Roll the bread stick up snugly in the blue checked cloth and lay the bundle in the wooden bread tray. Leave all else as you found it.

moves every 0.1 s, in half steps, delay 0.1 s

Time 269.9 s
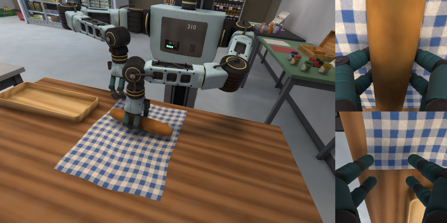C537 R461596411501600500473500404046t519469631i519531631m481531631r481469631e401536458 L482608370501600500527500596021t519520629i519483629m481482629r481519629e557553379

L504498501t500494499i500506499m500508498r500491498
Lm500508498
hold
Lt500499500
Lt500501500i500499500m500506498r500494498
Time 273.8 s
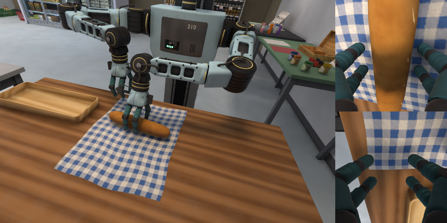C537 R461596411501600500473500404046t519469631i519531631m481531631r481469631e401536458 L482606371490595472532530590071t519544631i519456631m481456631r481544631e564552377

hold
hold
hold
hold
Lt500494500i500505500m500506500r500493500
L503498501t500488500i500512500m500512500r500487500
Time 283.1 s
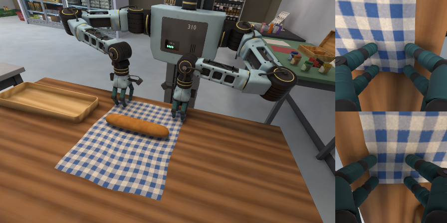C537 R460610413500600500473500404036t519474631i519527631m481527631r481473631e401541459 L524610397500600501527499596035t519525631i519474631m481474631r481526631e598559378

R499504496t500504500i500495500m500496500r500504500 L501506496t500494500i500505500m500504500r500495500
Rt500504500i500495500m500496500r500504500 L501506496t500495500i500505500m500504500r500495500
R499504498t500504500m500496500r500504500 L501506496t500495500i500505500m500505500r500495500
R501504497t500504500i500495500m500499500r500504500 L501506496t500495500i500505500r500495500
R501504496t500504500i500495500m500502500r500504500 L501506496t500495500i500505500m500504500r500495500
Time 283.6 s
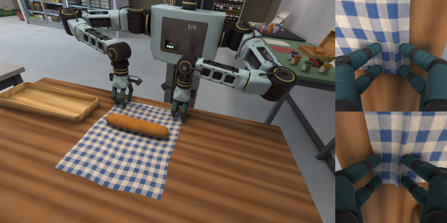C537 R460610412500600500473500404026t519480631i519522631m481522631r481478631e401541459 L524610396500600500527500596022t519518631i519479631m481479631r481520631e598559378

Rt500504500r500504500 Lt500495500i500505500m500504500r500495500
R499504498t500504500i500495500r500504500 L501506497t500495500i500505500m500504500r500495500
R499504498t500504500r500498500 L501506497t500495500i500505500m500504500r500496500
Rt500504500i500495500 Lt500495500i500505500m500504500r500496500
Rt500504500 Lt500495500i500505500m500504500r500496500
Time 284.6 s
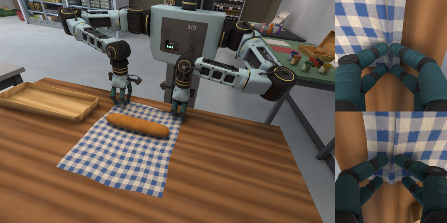C537 R460607410500600500473500404007t519489631i519513631m481523631r481480631e401541457 L522607394500600500527500596000t519505632i519489632m481486631r481508631e597558378

R497452473t500510496i500486494m500484495r500516495 L492452475t500498499i500503499r500494500
R497462478t500501502i500500502m500499502r500501502 L495464479
R497476486m500502504r500497504 L497478486t500495498i500508497m500504499r500497498
Rt500501502i500500503m500503504r500497504 L500490494t500491496i500515494m500510497r500493495
Rt500503501i500497501m500498502r500501502 Lt500488494i500520490m500516494r500488492
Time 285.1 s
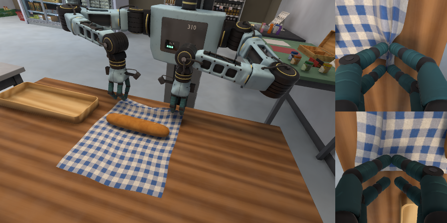C537 R459599405500600500473500404000t519493631i519508630m481513630r481490630e402537455 L521600390500600501527499596000t519504632i519489633m481486631r481501631e595554376

Ri500496500m500495500r500504500 L501498502498500501500t500487493i500522489m500515493r500487492
Rm500495500r500505500 Lm500513494
Rm500494500 Li500521490
Rm500495500r500503500
Rt500504498i500494498m500497499r500502499
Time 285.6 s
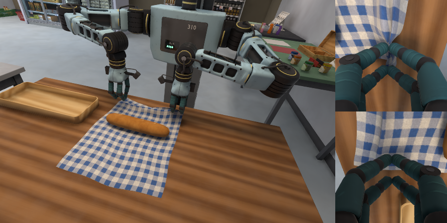C537 R459599405500600500473500404000t519494632i519508632m481508632r481494631e402537455 L521600390500600500527500596000t519504632i519489633m481489630r481500629e595554376

Rm500497498r500503498
Rt500503498i500495498m500498498r500502498
R502504506t500495499i500503499m500505499r500495500
R504508511t500484500i500515500m500516501r500483501
R503510516t500480500i500523500m500522501r500476501
R504512518t500479500i500521500m500519500r500479500
R504512518
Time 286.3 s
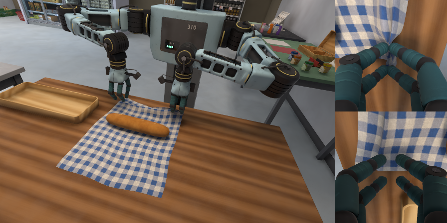C537 R459600407500600500473500404027t519479632i519522632m481523632r481478632e401537456 L521600390500600500527500596000t519504632i519489633m481489630r481500629e595554376

R504512518i500506499
R504510518
R504510518
R504512518m500501500
R504512518
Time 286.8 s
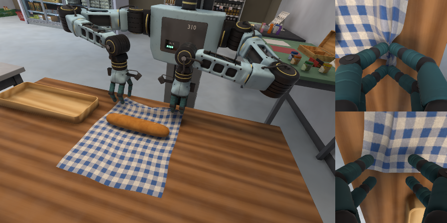C537 R460603410500600500473500404046t519469631i519531631m481530631r481469631e401538457 L521600390500600500527500596000t519504632i519489633m481489630r481500629e595554376

R504512518
R503512516
R503512516
R503514514
R502516512
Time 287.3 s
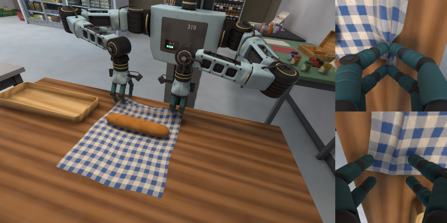C537 R460606413500600500473500404046t519469631i519531631m481531631r481469631e401539459 L521600390500600500527500596000t519504632i519489633m481489630r481500629e595554376

R503520509
R502522506
R501522504
R501516502
hold
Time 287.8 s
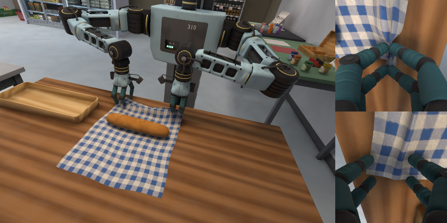C537 R460610414500600500473500404046t519469631i519531631m481531631r481469631e401541459 L521600390500600500527500596000t519504632i519489633m481489630r481500629e595554376

hold
hold
R501504497t500505500i500495500m500495500r500505500
R501506496
R500506494t500505500r500505500
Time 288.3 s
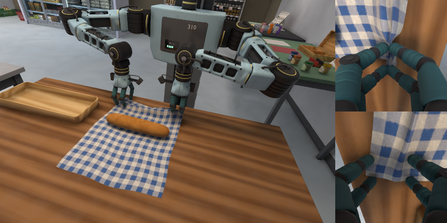C537 R460610414500600500473500404043t519470631i519529631m481529631r481470631e401541460 L521600390500600500527500596000t519504632i519489633m481489630r481500629e595554376

R498506494t500506500i500495500m500496500r500505500
R497506492i500495500m500496500r500505500
R497506492t500506500m500496500r500505500
R499506492t500506500i500495501m500496501r500505500
R499506492t500506500m500496501r500505500
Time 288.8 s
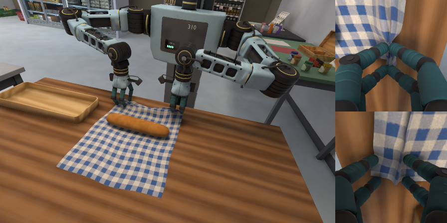C537 R460610413500600500473500404032t519476631i519524631m481524630r481477631e401541459 L521600390500600500527500596000t519504632i519489633m481489630r481500629e595554376

R497506491t500506500i500496501m500496501r500505500
R497506492t500506500i500495500m500496500r500505500
R497506492t500506500i500495500m500496500r500505500
R497506492t500506499i500495500m500496500r500505500
Rt500506499i500495500m500496500r500505500
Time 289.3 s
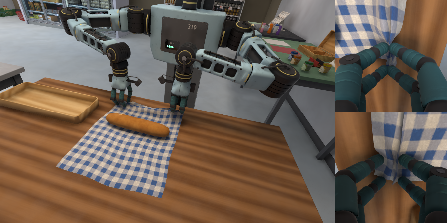C537 R459610411500600500473500404017t519483632i519517631m481517631r481484631e401541458 L521600390500600500527500596000t519504632i519489633m481489630r481500629e595554376

R498506494t500506500i500496500m500497501r500505500
Ri500496500m500497501r500505500
R501502497t500504501i500496501m500497501r500505500
R503490495t500505500i500496501m500496501r500506500
R505476490t500506499i500496500m500496500r500506499
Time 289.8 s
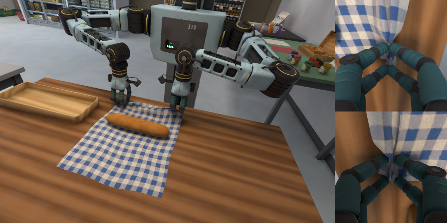C537 R459610410500600500473500404005t519490632i519511631m481512631r481490631e401541457 L521600390500600500527500596000t519504632i519489633m481489630r481500629e595554376

R502460482t500506500i500494500m500495500r500506500
R501450477t500506500m500494500r500505500
R497448473t500507499i500493499r500506500
R495454474t500502498i500497498m500492499r500507499
R496468482m500491498e502484489
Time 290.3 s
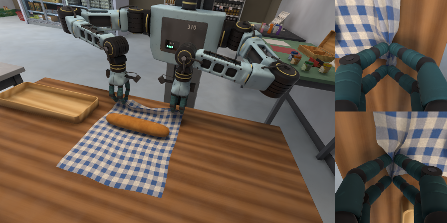C537 R459602405500600500473500404001t519494633i519511633m481510633r481493633e402539455 L521600390500600500527500596000t519504632i519489633m481489630r481500629e595554376

Rt500509496i500488495m500490495r500509495e502488493
Rt500513495i500482493m500484492r500516492
Rt500516493i500478490m500479488r500521488
Rm500479489
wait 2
R497488486502500499500 L496486482502500499500
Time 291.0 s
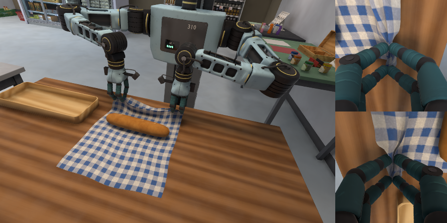C537 R458599404500600500473500404000t518495632i519511633m481509633r481494633e402537454 L521600390500600500527500596000t519504632i519489633m481489630r481500629e595554376

R493476468504500499500 L492474465504500499500
R488466451508502497500 L485462444508500497500
R484464442511500496500 L482456434510500499500
R483466436517500494500 L479456427516500497500
R481468432521500495500 L480460422521500495500e465470489
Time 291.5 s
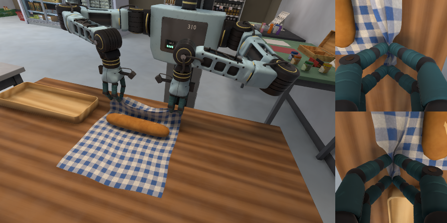C537 R456594395502600507473507404000t518495632i519511633m481509633r481494633e404535448 L518593380502600506527494596000t519504632i519489633m481489630r481500629e592551375

R482476428523500494500 L478472417525500494500e456460488
R481486426525500494500 L477482415529500492500e446462489
R481498426525500494500 L477496413529500492500e434476493
R482508428525500494500 L477508413527500493500e423488497
R484520434525500494500 L480524422525500494500
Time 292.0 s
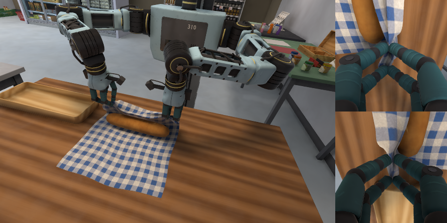C537 R452591380507597525473526407000t518494632i519511633m481509633r481494633e412535434 L513590363507596526527473593000t519504632i519489633m481489630r481500629e581545373

R484530442525500494500 L482538434523500494500
R488540453521500495500 L488550451520500495500
R490546465520500495500 L492558465517500494500
R494548475516500497500 L494560477513500495500
R496546482514500497500 L496554482511500496500
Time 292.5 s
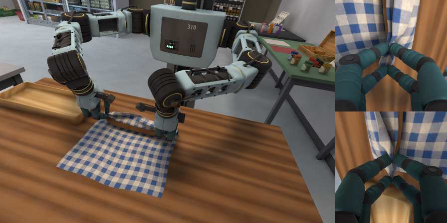C537 R449597371511591539475540412000t518494632i519511633m481509633r481494633e421539424 L510598353511591540525459588000t519504631i519489633m481489630r481500629e569546374

R497534491 L499538490508500497500
R499518498504500499500 L501522496
R501508502
hold
hold
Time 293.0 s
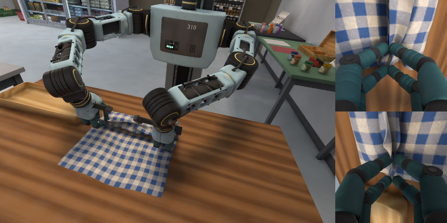C537 R449603369513589544476545414000t518494632i519511633m481509633r481494633e426542420 L509604351512589544524454586000t519504631i519489633m481489630r481500629e561549377

hold
hold
R501496496496500501500r500520490 L501496497496500501500t500488494r500489494
R498492488491500503500t500509495i500484493m500486493r500513493 L499492490491500503500t500493496i500515493m500508497r500495497
R493480473479500507500t500498498i500496497m500497497r500500497e497478499 L495484479482500504500t500504499i500504497m500501500r500507501
R489466461467500509500t500491498i500504498m500506498r500492498 L493476468475500506500t500511499i500496498m500495501r500515501
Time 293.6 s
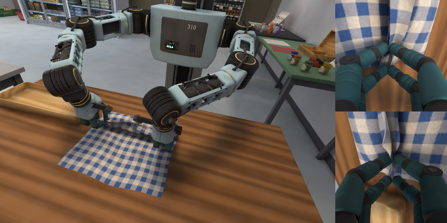C537 R448602367511591540475541412001t518494632i519510632m481509632r481493632e425541420 L509603349511591540525458587000t519505631i519489632m481489630r481502629e562548376

R491442461458500512500t500490499i500506499m500507499r500490499 L490460465465500510500t500512500i500494499r500514502
R498422469450500515500t500490499i500508499m500508499r500490499 L493444467460500512500t500510500i500493500m500495501
R526422485444500517500t500496500i500504500m500504500r500495500 L502430476458500512500t500504501e564458484
R560436503439500519500 L521424487460500512500t500501500i500499500r500502500e577460484
R594460515438500517500 L552436493470500510500t500499500e595470489
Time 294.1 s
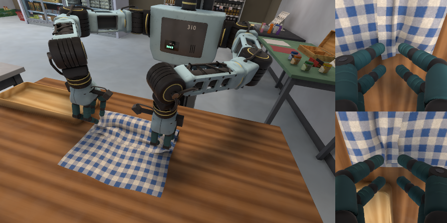C537 R448591361502599511473511405017t518483631i519517631m481516631r481483631e420534425 L508594342505598518527481594017t519517631i519484631m481485631r481515631e568544374

R617480521437500515500 L583456495479500507500e604486494
R631494525437500515500 L604472494487500505500e611496503
R633504525437500515500 L614484493492500503500e609498510
R616516524441500514500 L618488494492500503500e607500516
R591530520445500512500 L616488494494500502500e603496522
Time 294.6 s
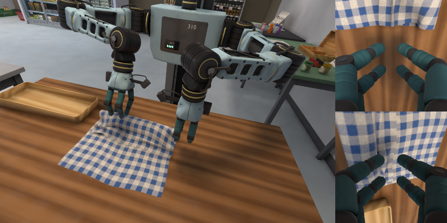C537 R473588364488593465474463411017t518483631i519516631m481516631r481483631e418529427 L526586340500600503528497596016t519516631i519484631m481484631r481516631e594540374

R558540514455500511500 L602490497494500500500
R531544511465500508500 L582492498
R513532506477500506500 L552494499497500499500
hold
L509498501
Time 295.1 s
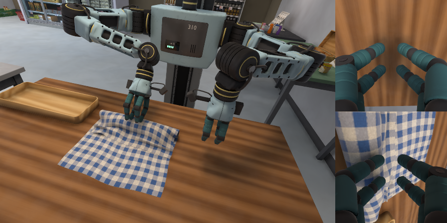C537 R481595365483581444477442422017t518483631i519516631m481516631r481483631e421533424 L542585339500600500527500596016t519516631i519484631m481484631r481516631e607539378

R499502503
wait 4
R499498503 L499500503
hold
hold
R499504503 L499498503
R497514503
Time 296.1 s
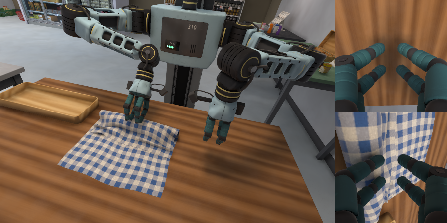C537 R480595365483581444477441423017t518483631i519516631m481516631r481483631e421533424 L542585339500600500527500596016t519516631i519484631m481484631r481516631e607539378

R494522496
R491524480i500499500m500499500r500501500
R486522465t500501500i500494498m500494498r500504499
R482516453t500501500i500491497m500491497r500504499
R482512447t500496502i500497499m500496499r500498501
